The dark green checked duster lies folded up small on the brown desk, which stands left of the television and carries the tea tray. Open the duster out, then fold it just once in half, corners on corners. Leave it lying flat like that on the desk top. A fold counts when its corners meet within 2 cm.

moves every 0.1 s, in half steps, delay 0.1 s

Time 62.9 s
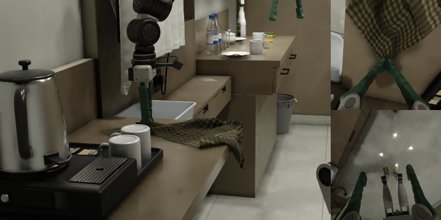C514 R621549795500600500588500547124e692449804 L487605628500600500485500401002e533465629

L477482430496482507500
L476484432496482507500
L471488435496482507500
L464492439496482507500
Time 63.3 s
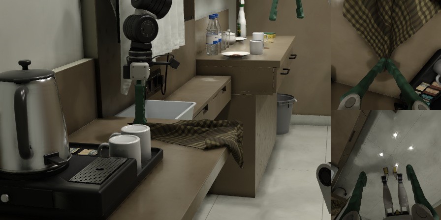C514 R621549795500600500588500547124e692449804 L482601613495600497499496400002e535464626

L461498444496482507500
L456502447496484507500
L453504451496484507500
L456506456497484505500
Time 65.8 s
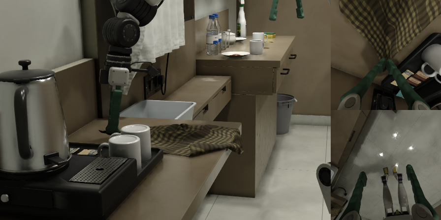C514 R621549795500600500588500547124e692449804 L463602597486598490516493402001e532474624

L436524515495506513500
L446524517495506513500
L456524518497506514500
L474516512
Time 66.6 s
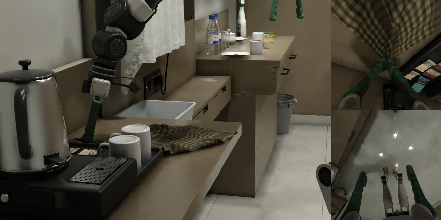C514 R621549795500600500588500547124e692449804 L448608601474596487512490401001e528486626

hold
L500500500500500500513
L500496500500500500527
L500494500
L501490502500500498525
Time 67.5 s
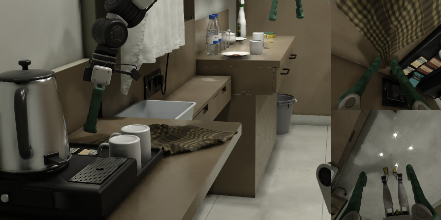C514 R621549795500600500588500547124e692449804 L451599601477596488516492402031e529479626

L577476491507486489500
L590492486507486487500
L597502484509486488500
L598508482509486490500
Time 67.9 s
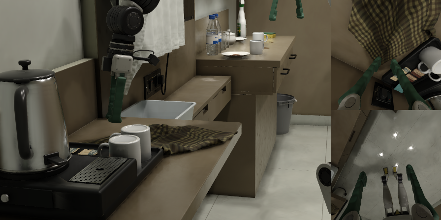C514 R621549795500600500588500547124e692449804 L469594599485599491526495403031e536467623

L595512483507486489500
L591514482507486489500
L587514483507488489500
R500500500 L583514482507488489500e518490486
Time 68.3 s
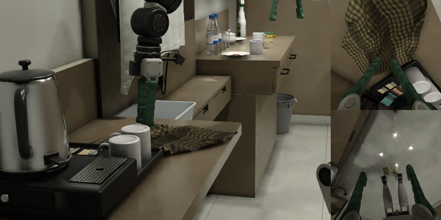C514 R621549795500600500588500547124e692449804 L489596596492600496535499406031e543461617

L579514481507488489500
L572514484507488489500
L544508491
L516502496
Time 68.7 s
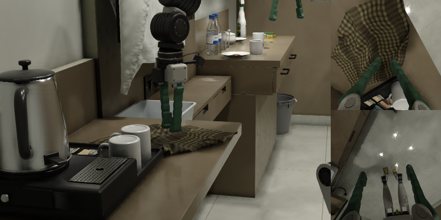C514 R621549795500600500588500547124e692449804 L505599592500600500543500410031e548459613

hold
hold
hold
L534506511493500504489
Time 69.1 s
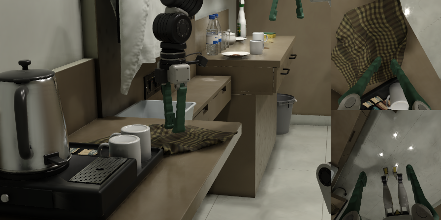C514 R621549795500600500588500547124e692449804 L506599592500600500543500410031e548459613

L569512522487502511479
L578512524486504513500
L572514518486504513480
L557520511489502510500
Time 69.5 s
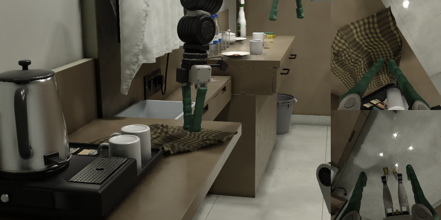C514 R621549795500600500588500547124e692449804 L519602596492599491542496409008e552454613

L545524503493502504495
L532528496
L521528491500500500500
L505518481
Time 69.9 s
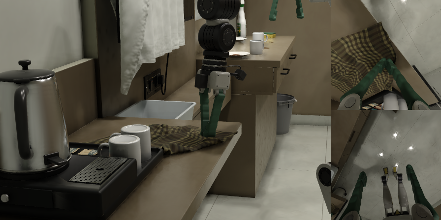C514 R621549795500600500588500547124e692449804 L528607596489598487541493409000e553455612

L493506469
L489502464
L484502465
L473500462
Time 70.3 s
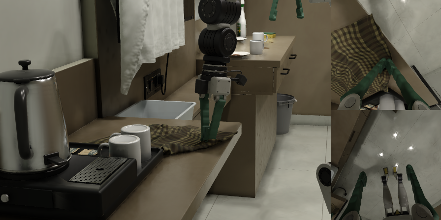C514 R621549795500600500588500547124e692449804 L527609590489599487541493409000e552458610

L461500459
L457500460
L457500460
L460500461
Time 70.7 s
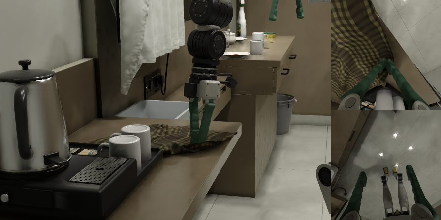C514 R621549795500600500588500547124e692449804 L519609581489599487541493409000e551461609

L464500462
L466500462
L469500461
L475500461
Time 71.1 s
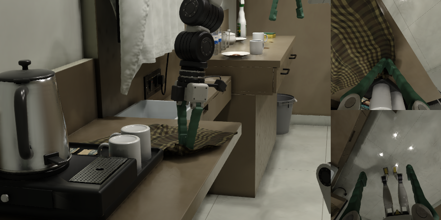C514 R621549795500600500588500547124e692449804 L511609573489599487541493409000e549465609

L482500458
L484500457
L486496459
L499476465
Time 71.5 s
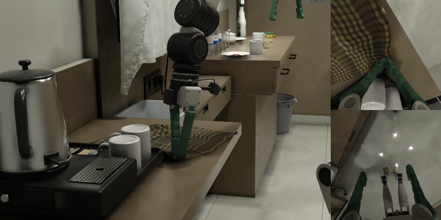C514 R621549795500600500588500547124e692449804 L507609564489599487541493409000e548469607

L511456474
L512464486
hold
hold
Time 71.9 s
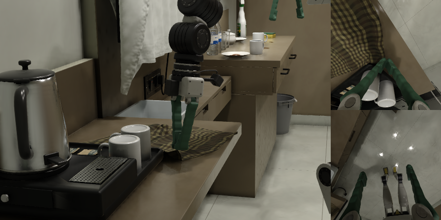C514 R621549795500600500588500547124e692449804 L508602559488599487541493409000e550466606

hold
hold
hold
hold
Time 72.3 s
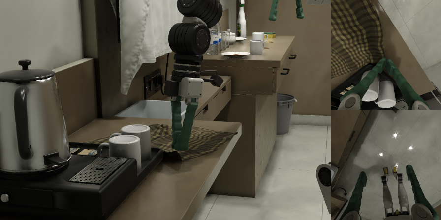C514 R621549795500600500588500547124e692449804 L508603559489599487541493409000e550466606

hold
L497482543500508498510
L495464585503516497513
L490460605503520495500
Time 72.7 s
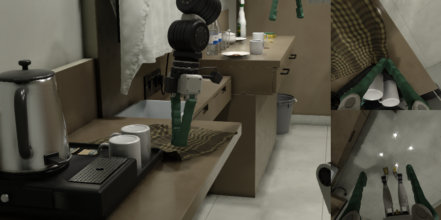C514 R621549795500600500588500547124e692449804 L508600565489599488537493407003e550464608

L483466607504520493513
L473478605504520493500
L466486601506522493509e479480542
L460494601506522493500
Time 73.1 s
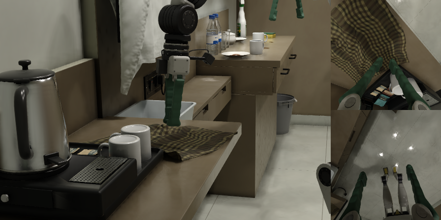C514 R621549795500600500588500547124e692449804 L503594588492599492523494403024e549454617

L455500602505522495508
L453508602503520495500
L452512599504520493503
L448516598506520493500
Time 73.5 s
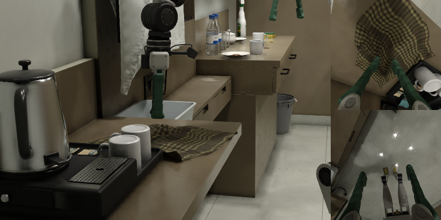C514 R621549795500600500588500547124e692449804 L493594610495600496506496400039e543453625

L448520596505520495503
L451522595503520495500
L457522588503520495500
L473514555
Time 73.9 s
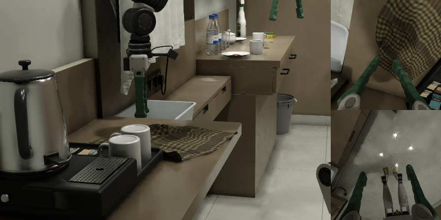C514 R621549795500600500588500547124e692449804 L482598631500600499491499400042e535460631

L491504520
hold
L500500498
L500504498500500502486
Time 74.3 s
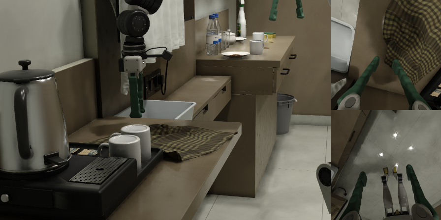C514 R621549795500600500588500547124e692449804 L480599635500600500488500401042e532463633

L499526496496500501500
L502546492489500501500e478532515
L501544494
L500528498
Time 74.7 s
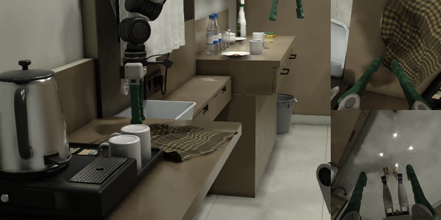C514 R621549795500600500588500547124e692449804 L480606634500600495488495401028e530467634

L498514500
L500508498500500500493
L500504498
L499502496500500500493
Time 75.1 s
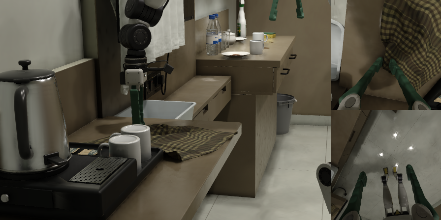C514 R621549795500600500588500547124e692449804 L480609634500600495488495401021e528470634

L500500494
L500500494500500500494
L500500494
L498500493500500500495
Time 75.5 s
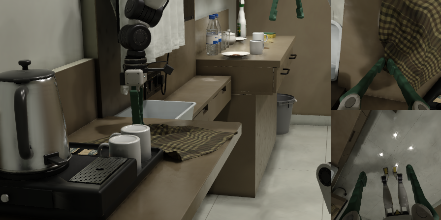C514 R621549795500600500588500547124e692449804 L480609633500600495488495401007e528470634

L498500493
L500500492
L500500492
L500500494
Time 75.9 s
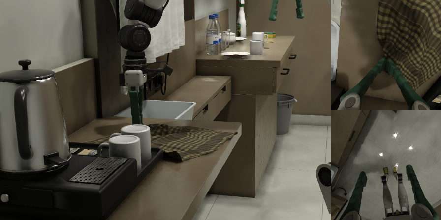C514 R621549795500600500588500547124e692449804 L480609631500600495488495401002e528471634

L499498498
L499494498
L500482494
L502468490
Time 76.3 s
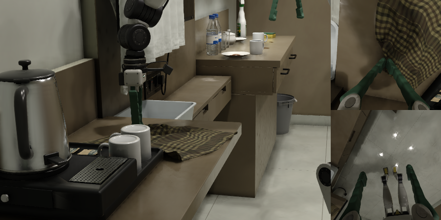C514 R621549795500600500588500547124e692449804 L480608630500600495488495401002e528470634

L502454484
L503448480
L501464488
hold
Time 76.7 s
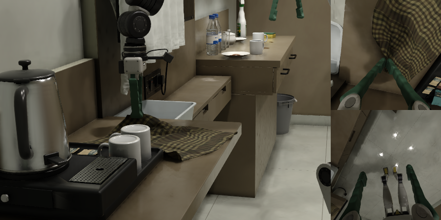C514 R621549795500600500588500547124e692449804 L480599627499600495488495401002e532463633

hold
hold
hold
hold
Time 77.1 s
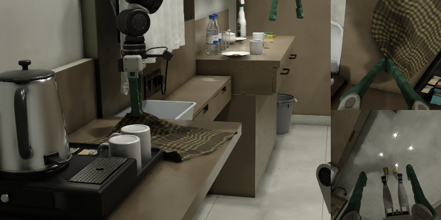C514 R621549795500600500588500547124e692449804 L480598627500600495488495401002e532462634

hold
L500500500
hold
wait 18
L501498496500498500500
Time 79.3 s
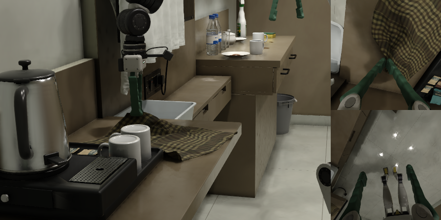C514 R621549795500600500588500547124e692449804 L480598627500600495488495401002e532462634

L499496479502484500500
L500492459506470501500
L501490449508462500500
L500490451506462500500
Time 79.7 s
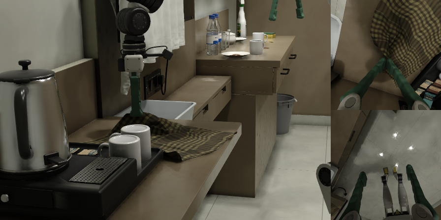C514 R621549795500600500588500547124e692449804 L480597621500600498503498400002e534462631

L499494471502476499500
L501498490500492500500
L500500500
hold
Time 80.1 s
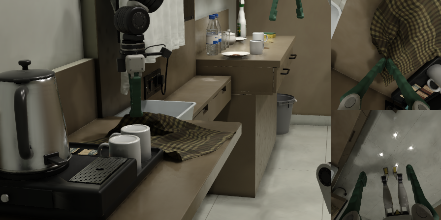C514 R621549795500600500588500547124e692449804 L480596616500600500517500402002e536463626

L500500500
hold
hold
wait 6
L503510480500494500500
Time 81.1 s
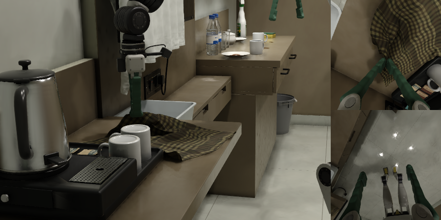C514 R621549795500600500588500547124e692449804 L480596616500600500517500401002e536463626

L504520460500488500500
L505526456500486500500
L504528462500488500500
L502532468500490500500
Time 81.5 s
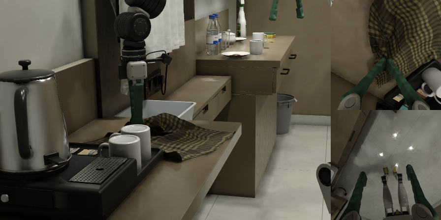C514 R621549795500600500588500547124e692449804 L481600608500600500525500403002e536466624

L500532475500490500500
L500520485
hold
hold
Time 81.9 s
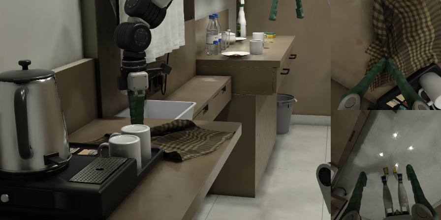C514 R621549795500600500588500547124e692449804 L481605604501600500530500405002e534472622

hold
hold
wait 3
L500502500500500500510
L500504500500500500516
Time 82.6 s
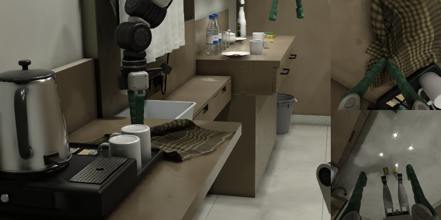C514 R621549795500600500588500547124e692449804 L481605604500600500530500405002e535472622

L500502500
L498496500
L500494500
L500490502
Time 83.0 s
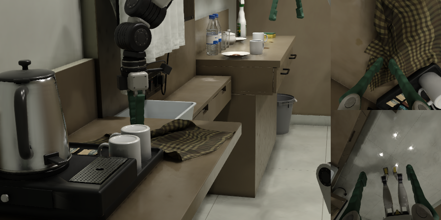C514 R621549795500600500588500547124e692449804 L481605604500600500530500405018e534472622

L499474512509500504500
L500458523519500507500
L503464536527500509500
L503482546529500507494e536498456
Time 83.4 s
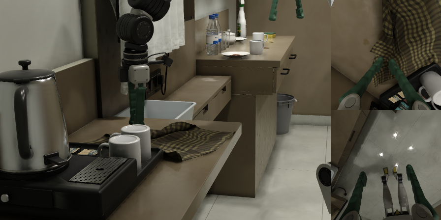C514 R621549795500600500588500547124e692449804 L481599607497600509530510405018e538468619

L502506550529500507500
L500520549529500507482
L501530546529500509500
L501532537525500508500
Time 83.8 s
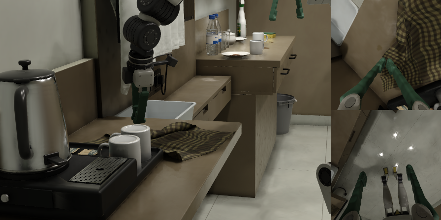C514 R621549795500600500588500547124e692449804 L481601618491595530529531410000e544470610

L501522521515500504500
hold
L498500500
hold
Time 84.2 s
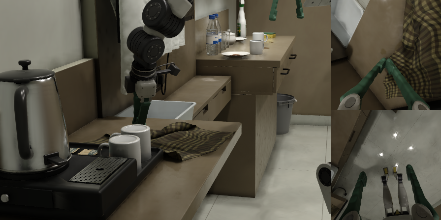C514 R621549795500600500588500547124e692449804 L481604622488591539528541413000e546476606

L502502500
L502514500
L500526502
L500526502
